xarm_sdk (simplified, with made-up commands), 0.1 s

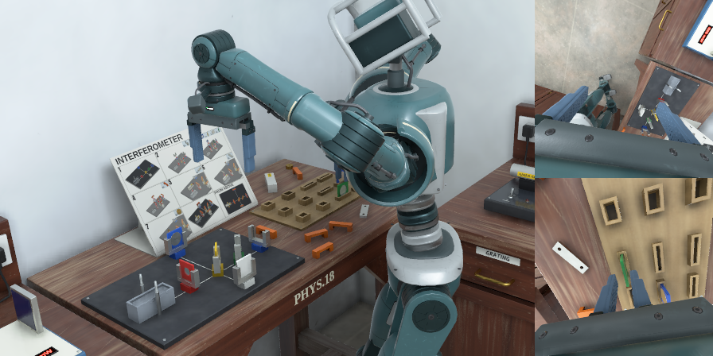R 173 -489 932, 0 1 -100, 81 -58 0, 22. L 360 378 1329, 0 1 -100, 89 -46 0, 110. Base. Camera 90 1652 1824, 14 -91 -38, -99 -12 -7
right.set_servo_cartesian([172.9, -489.2, 931.6, -179.9, -0.4, 54.5])
right.set_gripper_position(168)
left.set_servo_cartesian([360.2, 378.1, 1329.1, -179.9, -0.6, 62.4])
left.set_gripper_position(850)
base.move(0.0, 0.0, 0.0)

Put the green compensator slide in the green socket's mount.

right.set_servo_cartesian([172.9, -489.1, 929.6, -180.0, -0.4, 54.5])
left.set_servo_cartesian([360.2, 378.0, 1329.0, -179.9, -0.6, 62.4])
base.move(-0.1, 0.2, 0.0)
